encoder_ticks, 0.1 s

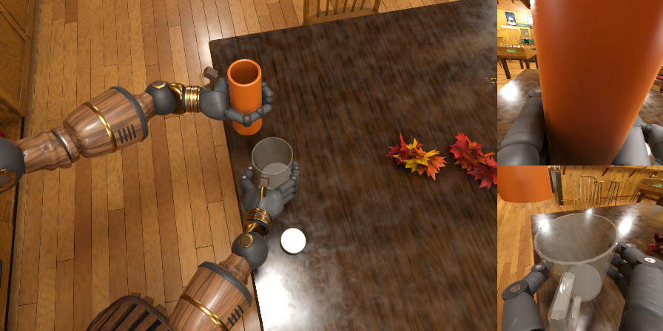R joints 10 1 69 66 -20 12, 697 -169 891, 89 31 -34, 37 -92 12, 88, tips 0 -53 145, 23 52 147, 0 52 147, -23 48 146. L joints 43 -12 28 95 -49 -23, 768 -98 1046, 53 -85 -2, -85 -53 0, 5, tips 0 17 141, 23 -5 142, 0 -6 143, -23 -5 141. Torso joints 906. Camera 389 -329 1701, 32 25 -91, 56 -83 -2
2157,2055,2829,2798,1815,2184,88,0,-53,145,23,52,147,0,52,147,-23,48,146,2541,1914,2369,3132,1490,1790,5,0,17,141,23,-5,142,0,-6,143,-23,-5,141,906

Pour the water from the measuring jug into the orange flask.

2157,2021,2764,2921,1848,2104,73,0,-16,139,23,33,146,0,33,146,-23,27,145,2539,1913,2376,3121,1493,1801,0,0,3,136,23,1,140,0,1,141,-23,3,138,906
